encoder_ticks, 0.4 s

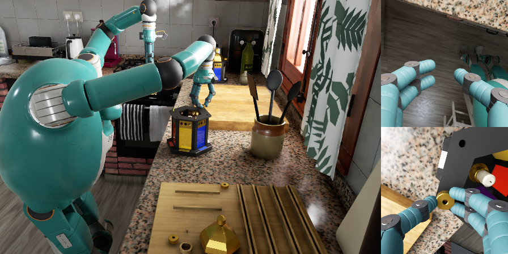R joints 117 17 -71 55 -80 98 37, 508 90 170, -1 1 -100, -89 -45 0, 15, tips 0 -17 145, 12 14 145, -12 15 146. L joints 103 108 -54 118 -56 112 -46, 299 370 281, 0 0 -100, 1 -100 0, 24, tips 0 21 146, 12 -20 146, -12 -20 147. Torso joints 465. Base. Camera 302 -1084 580, 12 91 -40, 99 -12 3
3374,2243,1236,2671,1140,3164,2467,15,0,-17,145,12,14,145,-12,15,146,3222,3276,1439,3391,1412,3319,1526,24,0,21,146,12,-20,146,-12,-20,147,465,0,0,2048

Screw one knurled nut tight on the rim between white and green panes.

3386,2246,1210,2676,1163,3150,3010,0,0,-3,140,12,7,143,-12,5,143,3222,3277,1439,3391,1412,3319,1525,24,0,21,146,12,-20,146,-12,-19,146,465,0,0,2048
